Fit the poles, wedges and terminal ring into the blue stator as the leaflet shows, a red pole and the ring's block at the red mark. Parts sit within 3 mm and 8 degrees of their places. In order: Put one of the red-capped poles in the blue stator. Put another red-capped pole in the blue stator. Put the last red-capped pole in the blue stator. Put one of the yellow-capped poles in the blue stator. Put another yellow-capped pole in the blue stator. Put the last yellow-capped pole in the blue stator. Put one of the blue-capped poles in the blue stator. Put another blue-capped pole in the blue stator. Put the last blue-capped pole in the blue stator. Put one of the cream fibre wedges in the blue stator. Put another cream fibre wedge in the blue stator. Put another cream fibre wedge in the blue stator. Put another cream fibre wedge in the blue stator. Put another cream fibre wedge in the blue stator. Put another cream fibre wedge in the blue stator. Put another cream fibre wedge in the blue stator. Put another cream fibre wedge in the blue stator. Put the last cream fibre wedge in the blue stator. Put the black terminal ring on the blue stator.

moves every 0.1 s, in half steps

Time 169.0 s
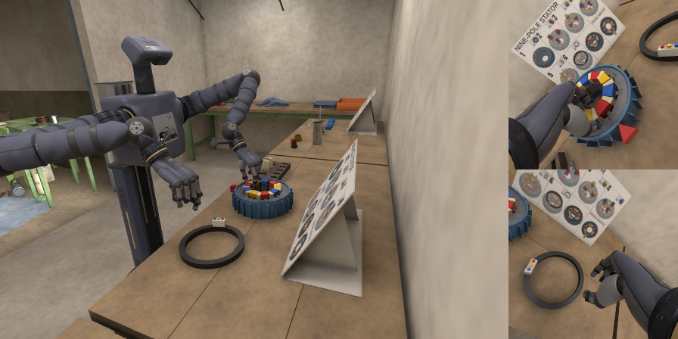C521 R452583408500600500593500462019t515523624i515570626m507544574r490541566l479539559e351541394 L492605490505600494427508568013t515472624i515434625m506455562r490457556l478459551e495514574

Lt500502500i500498500
Lt500503500i500497500
Lt500505500i500496500m500501505r500500503l500501504
L500500500i500496500m500502507r500501504l500501503
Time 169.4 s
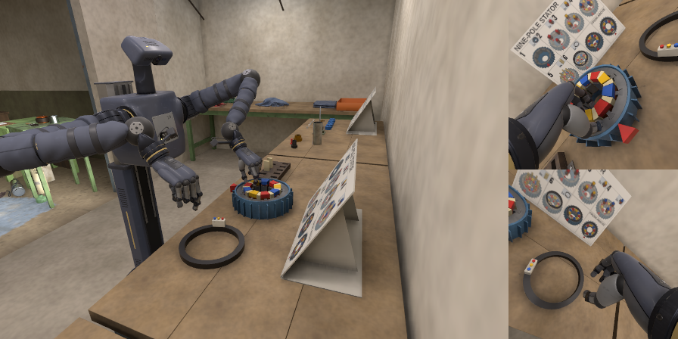C521 R451583408500600500593500462019t515523624i515570626m507544574r490541566l479539559e351541394 L492605490505600494427508568017t515475624i515431625m506455563r490458557l478459552e495514574

Li500498500m500501508r500502507l501502506
Lm500500506r500501504l501500503
Lm500500505r500499503l500500503
L500498500m500500502r500500502l500500502
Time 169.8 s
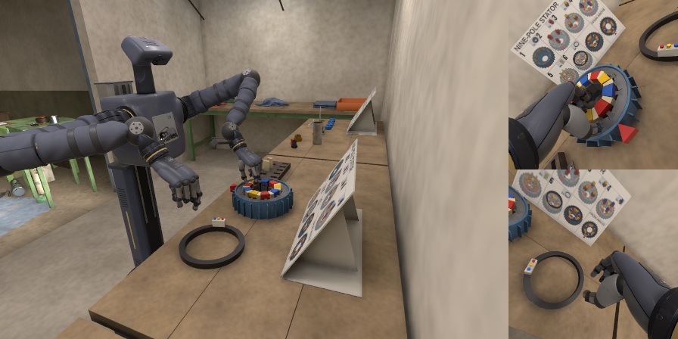C521 R451583408500600500593500462019t515523624i515570626m507544574r490541566l479539559e351541394 L492605490505600494427507568020t515477624i515429625m506457573r490458563l478460557e495514574

L500494500m500500502r500500502
L500474500
L501452504500504500500r500501502l501501501
L506438519500520500500t501496499i501504499m500500499r500501501
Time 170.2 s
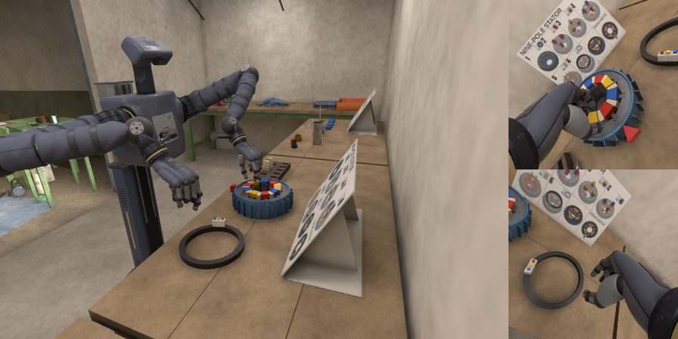C521 R452583408500600500593500462019t515523624i515570626m507544574r490541566l479539559e351541394 L492598491504600494430507571020t515478624i515429625m506457574r490460565l479461559e493510576

L510440537503538501500t500499500i500502500m500499500r500501501e482476595
L516460552503552501500t500496500i500504500e486506615
L518484559501560502500t501491499i501508499m500500497r500500497l500499498e479502600
L517496551500554500500t500501500i500499500m500500501r500500501l500499500
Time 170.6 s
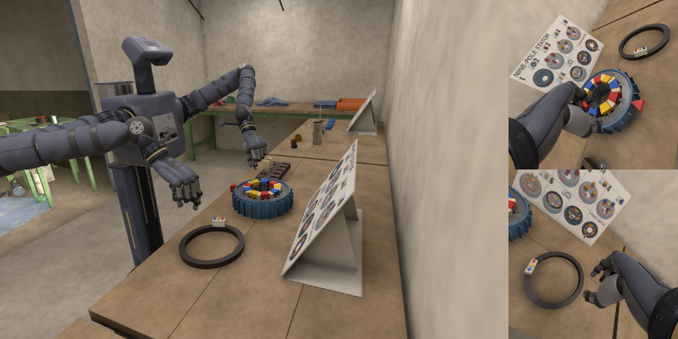C521 R452583409500600500593500463019t515523624i515570626m507544574r490541566l479539559e351542394 L496591502501600494461506592010t515471623i516436624m506456572r490460564l479461558e489507597

L512496536499542498500r500500501l500500501e479482539
L510496530500536500500i499495501m500500502e490508539
L512498530500534500500t500502501e502544554
L514500535500538500500e509582564
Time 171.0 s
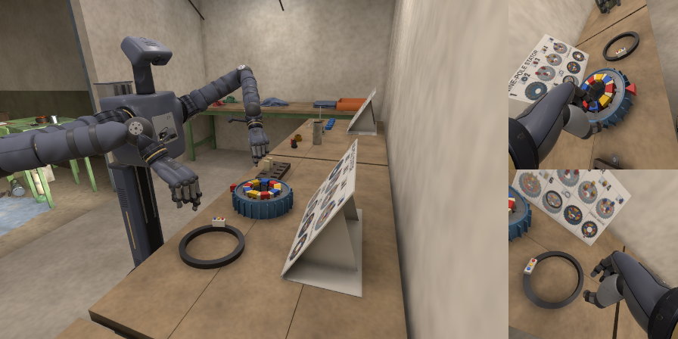C521 R451583408500600500593500462019t515523624i515570626m507544574r490541566l479539559e351542394 L498590509500600493487507599018t515476624i515430625m507456574r490460566l478461560e487510607

L515500544502546499500e509604564
L514498548502550499500
L516498554502558499500
L518498559502566499500
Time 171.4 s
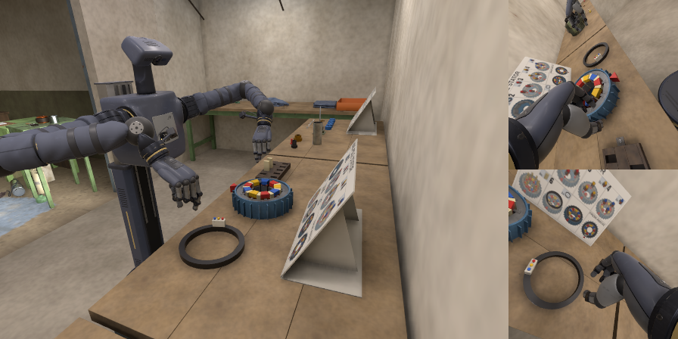C521 R451583408500600500593500462019t515523624i515570626m507544574r490541566l479539559e351542394 L501590518498600494521506598018t515476625i515430625m507456574r490460566l478461560e487528618

L519498563500570500500
L520500565500570500500e508522493
L520502565502570499500e511510483
L519502563502572499500e513502477
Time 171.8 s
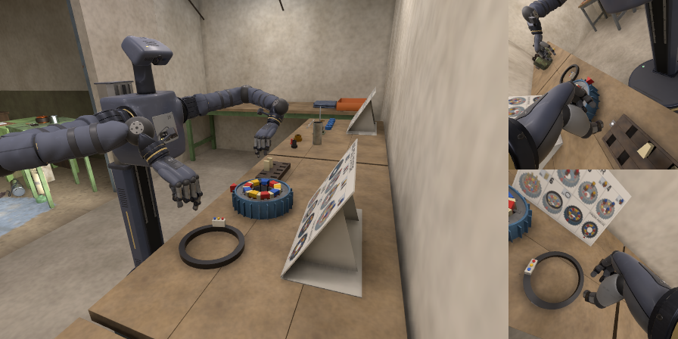C521 R452583408500600500593500462019t515523624i515570626m507544574r490541566l479539559e351541394 L505589533496600495567506574018t515476625i515430625m507456574r490460566l478461560e488534619

L519504563504572499500
L521504562504570499500
L522506564504570499500e512496475
L522506564503570497500e509488478
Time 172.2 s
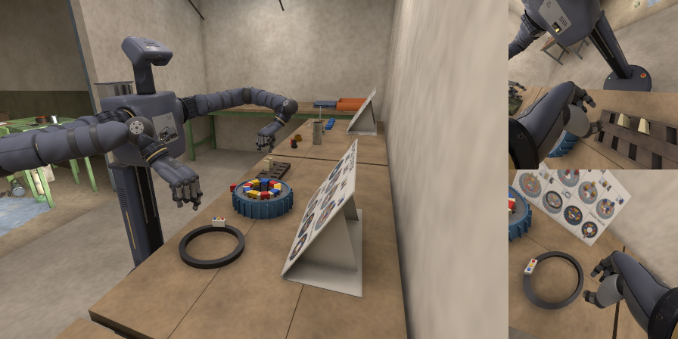C521 R452583408500600500593500462019t515523624i515570626m507544574r490541566l479539559e351542394 L510590549495600498597506525018t515476625i515430625m507456574r490460566l478461560e491534614

L521504562503570497500e509488478
L519506563504570499500e506494485
L521516561503568497500e505500490
L519528557503562497500e501504497
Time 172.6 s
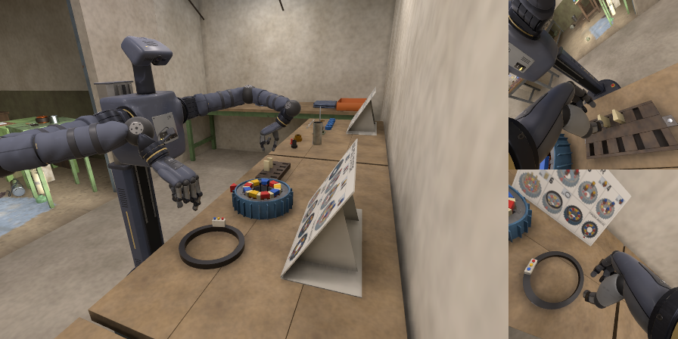C521 R452583408500600500593500462019t515523624i515570626m507544574r490541566l479539559e351541394 L514593562495600500597504475018t515476625i515430625m507456574r490460566l478461560e492534611

L514538540503542497500
L506542519504520499500
L504530505
L502512499501502497500
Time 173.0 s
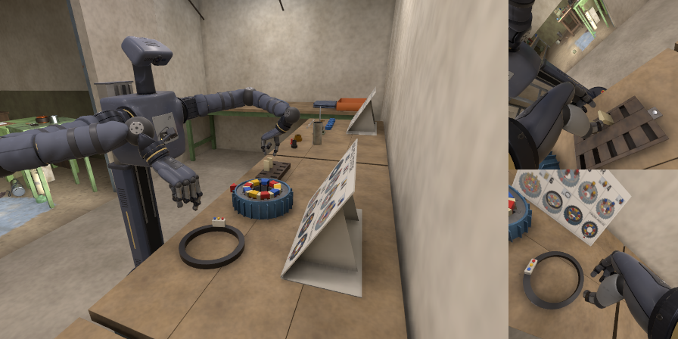C521 R452583408500600500593500462019t515523624i515570626m507544574r490541566l479539559e351542394 L515600566496600501592505461018t515476625i515430625m507456574r490460566l478461560e493536611

hold
hold
L500514500
L500530500t500494500i500504500
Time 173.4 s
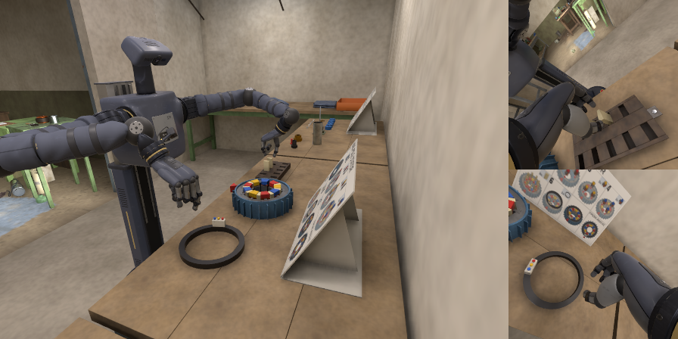C521 R451583408500600500593500462019t515523624i515570626m507544574r490541566l479539559e351542394 L515602566496600501592504461018t515476625i515430625m507456574r490460566l478461560e493537611

L500530500i500505500
L500522500t500494500i500505500
L498512501t500499500i500501500
Lt501494498i501506498m500500499r500500499l501500499
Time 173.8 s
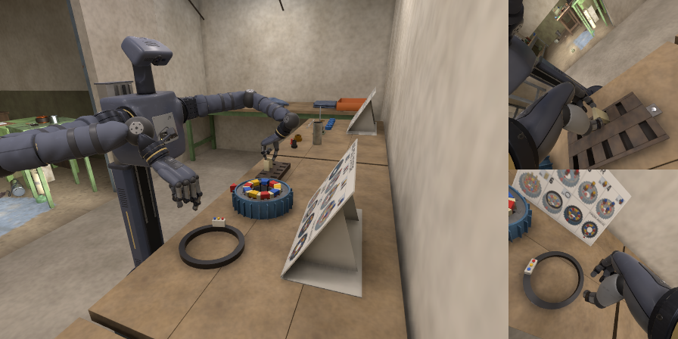C521 R451583408500600500593500462019t515523624i515570626m507544574r490541566l479539559e351542394 L515606566497600502592504461012t515472625i515433626m507456574r490460566l478461560e493539611

Lt501488496i502512496m500500497r500500497l501500497
Lt501484495i502515495
L500496500m500500497r500500497l501500497
L500474500t501486496m500500497r500500497l501500497
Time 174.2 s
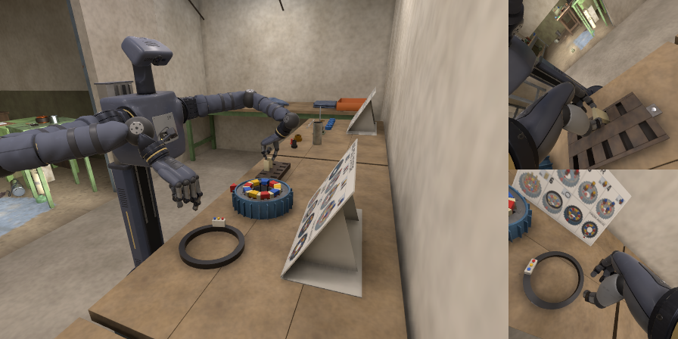C521 R452583408500600500593500462019t515523624i515570626m507544574r490541566l479539559e351542394 L515606566497600502592504461009t515470624i516435625m507456571r490460563l479461557e493539611

L500448500t502486496m500500497e498472501
L499422498502498499500m500500497r500500497l500500498e496454499
L499408490502492499500m500500497r500499497l500500498e494446496
L493414467500474500500e497456491
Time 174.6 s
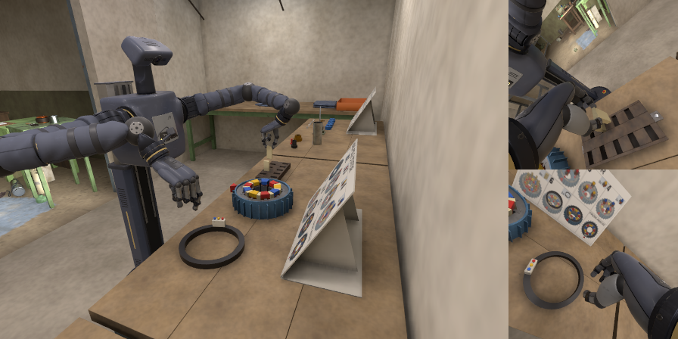C521 R452583408500600500593500462019t515523624i515570626m507544574r490541566l479539559e351541394 L515590565497600502593503464010t515470624i516435625m507456567r490460559l479461554e492530611

L490432444500452500500m500500497r500499498l500499498e501470485
L488462428501440502500e503486484
L486484422498432501500
L485494419498430501500m500499498r500499499l500499499
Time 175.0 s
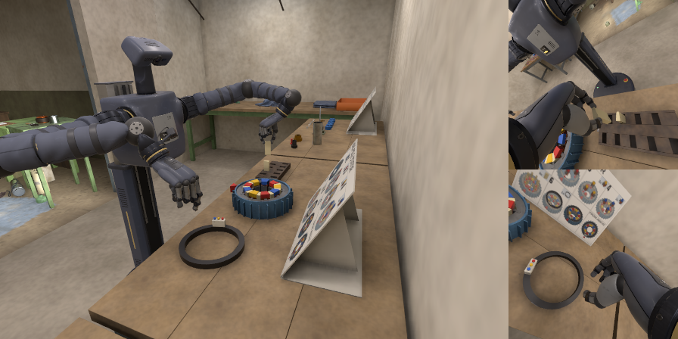C521 R452583408500600500593500462019t515523624i515570626m507544574r490541566l479539559e351542394 L512580550496600501600504505010t515470624i515435625m507456564r490459557l479460552e492526608

L483496419498430501500
L483498419498430501500
L483500419498430501500r499499499l500499500
L485500419497430499500e494490508
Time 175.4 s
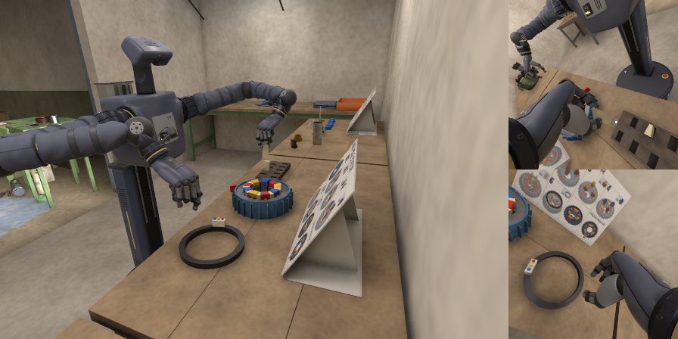C521 R452583408500600500593500462019t515523624i515570626m507544574r490541566l479539559e351542394 L508580531496600499580504559010t515470624i515436625m507455563r490458556l478459551e492527609

L485502419497430499500e494484506
L483504419497430499500e494480502
L483506419497430499500e494474496
L484506417497428499500e496462482
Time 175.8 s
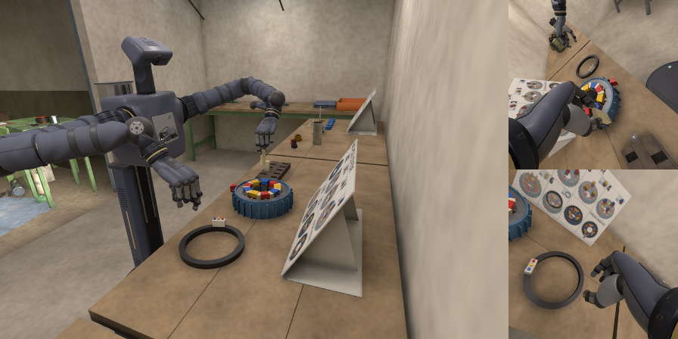C521 R451583408500600500593500462019t515523624i515570626m507544574r490541566l479539559e351541394 L505580513498600497540503592010t515470624i515436625m507455563r490458556l478458551e491522608

L485506419497430499500e495446466
L484508423499434498500e491430450
L485512431499442498500e486424435
L488522453497460499500e491448444
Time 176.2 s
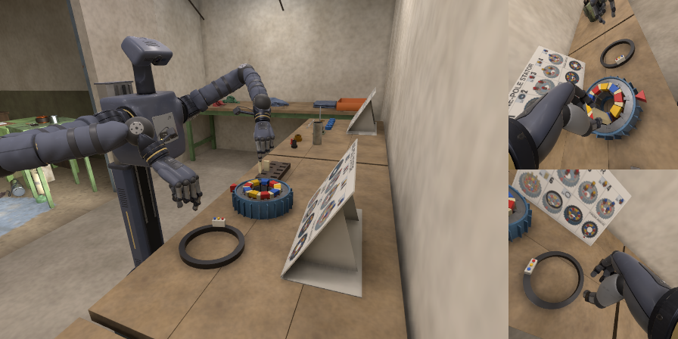C521 R451583408500600500593500462019t515523624i515570626m507544574r490541566l479539559e351542394 L502582497499600497495503600009t515470624i516436625m507455563r490458556l478458551e489508597

L494532475497478499500e498480465
L499526492e502496482
L502510499499498498500e501500496
hold
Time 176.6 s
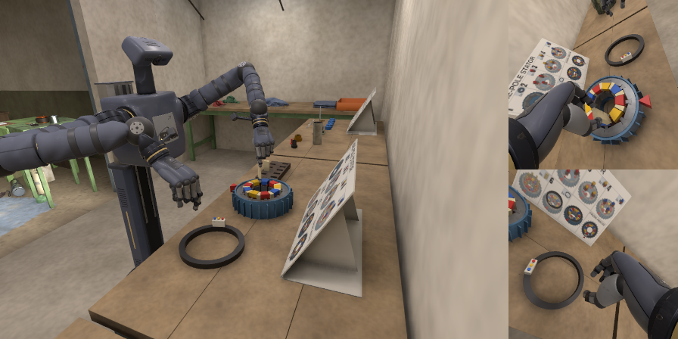C521 R452583408500600500593500462019t515523624i515570626m507544574r490541566l479539559e351542394 L502587495500600496489504599009t515469624i516436624m507455563r490458556l478458551e489506592

hold
hold
hold
L500502500
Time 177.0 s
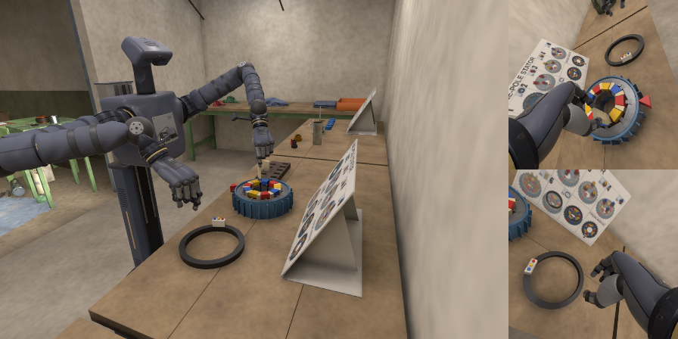C521 R452583408500600500593500462019t515523624i515570626m507544574r490541566l479539559e351542394 L502586495500600496489504599009t515469624i516436624m507455563r490458556l478458551e489506592

L497504499497498499500e500500500
L496506499497496499500e503504501
L498508501e503506503
L500510500e505512502
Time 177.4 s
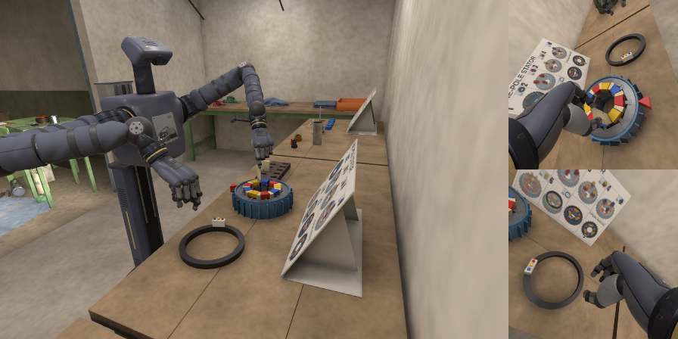C521 R451583408500600500593500462019t515523624i515570626m507544574r490541566l479539559e351541394 L501588495501600495487505599008t515469624i516436624m507455563r490458556l478458551e490506593

L502512499e507516502
L500510500e506512504
L500510500e508516504
L500512500e508516504
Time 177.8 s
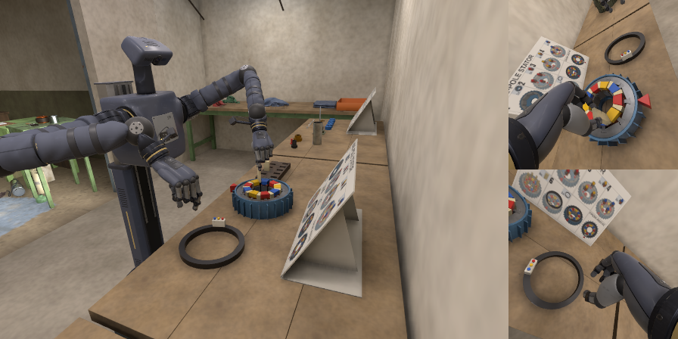C521 R451583408500600500593500462019t515523624i515570626m507544574r490541566l479539559e351541394 L501590495501600495487505599008t515469624i516436624m507455563r490458556l478458551e491509593

L500512500e506514504
L500510500e506516504
L500510500e506516504
L500512500e506516504
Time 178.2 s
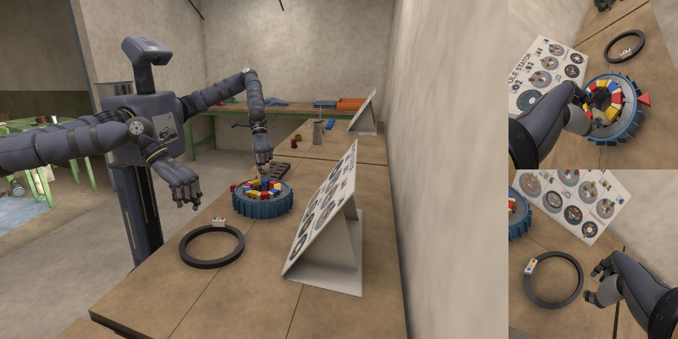C521 R451583408500600500593500462019t515523624i515570626m507544574r490541566l479539559e351542394 L501593495501600495487505599008t515469624i516436624m507455563r490458556l478458551e493513594

L500510500e506516504
L500508500e505514502
hold
hold
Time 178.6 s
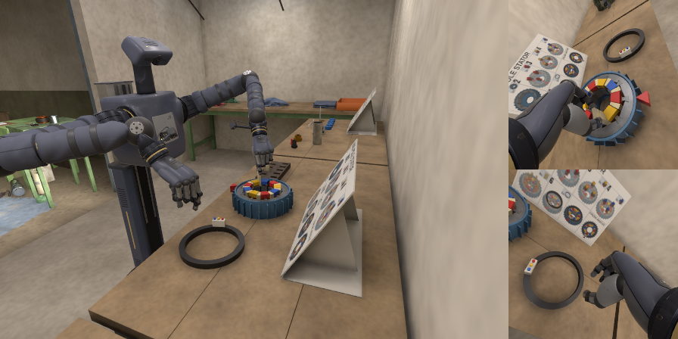C521 R452583408500600500593500462019t515523624i515570626m507544574r490541566l479539559e351541394 L501594495501600495487505599008t515469624i516436624m507455563r490458556l478458551e494516594

hold
L500516500
L501532502e508524499
L501540502e511536501
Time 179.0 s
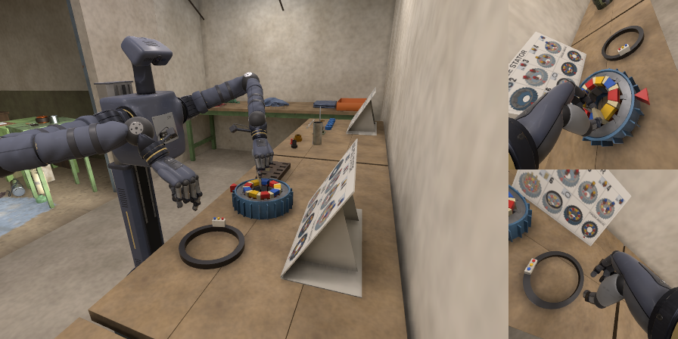C521 R451583408500600500593500462019t515523624i515570626m507544574r490541566l479539559e351541394 L501599495501600495487505599008t515469624i516436624m507455563r490458556l478458551e494518594

L501538502e510532499
L500530500e507520496
L500522500t500490497i501509498r500499500e504510494
L498514501t500497499i500503499
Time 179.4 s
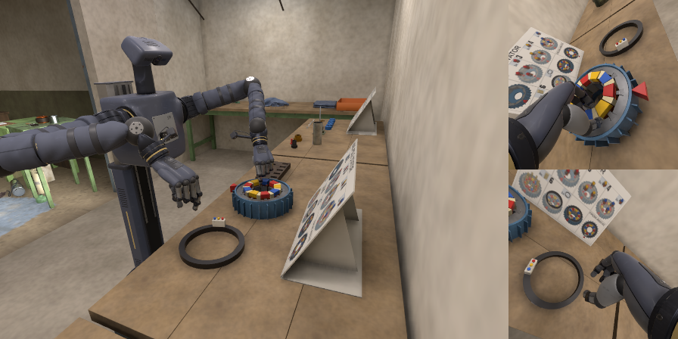C521 R451583408500600500593500462019t515523624i515570626m507544574r490541566l479539559e351541394 L501605495501600495487505599008t515469624i515436625m507455563r490457556l478458551e496523593

Lt500501500i500499500r500501500
Lt500503500i500498500r500501500
Lt500503500i500497500
Lt500504500i500497500
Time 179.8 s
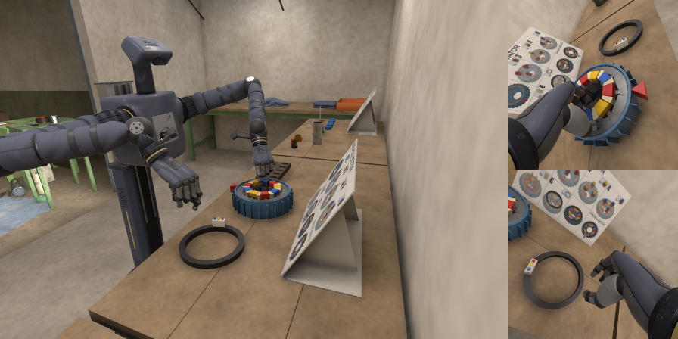C521 R451583408500600500593500462019t515523624i515570626m507544574r490541566l479539559e351541394 L501605495501600495487505599013t515472624i515433625m507455563r490458556l478458551e496523593

hold
Lt500504500m500501505r500501502l500500502
Li500499500m500502507r500501506l501502505
L500498500i500498500m500502507r500500505l500501503
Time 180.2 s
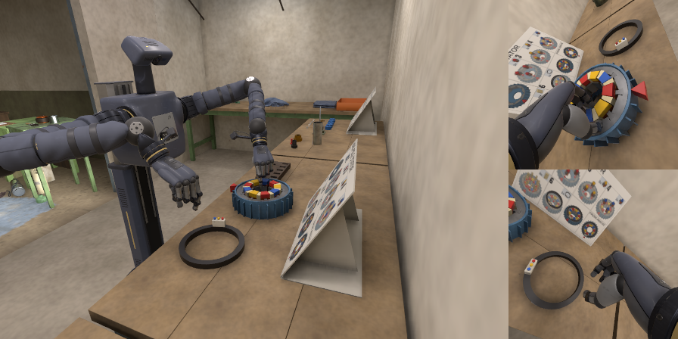C521 R452583408500600500593500462019t515523624i515570626m507544574r490541566l479539559e351541394 L501605495501600495487505599018t515476624i515431625m507457568r490459560l478460555e496523593

L500492500t500502501i500498501m499500506r500500503l501502505
L500472500m499499504r500500502
L501452504500504500500t501500500i500499500m500499503r500501504l501501504
L505444520500518500500t501498500i500502500e492510539
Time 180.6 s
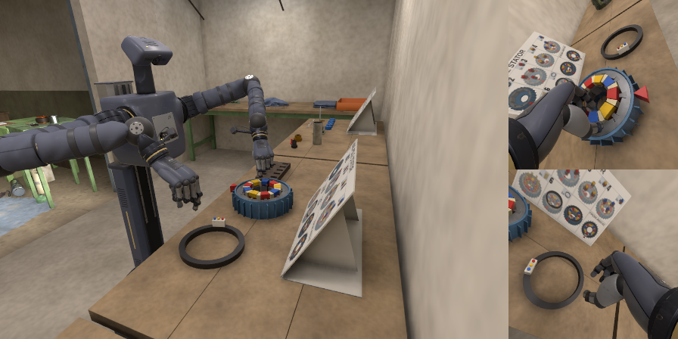C521 R451583408500600500593500462019t515523624i515570626m507544574r490541566l479539559e351541394 L501598496501600495490505599020t515477624i515428625m506457573r490460565l479461559e495521595

L506446536500534500500r500500502e493538555
L509460550500550500500t500499500r500500501e496564556
L511480564503564501500e497572547
L511494570503570501500e498562530
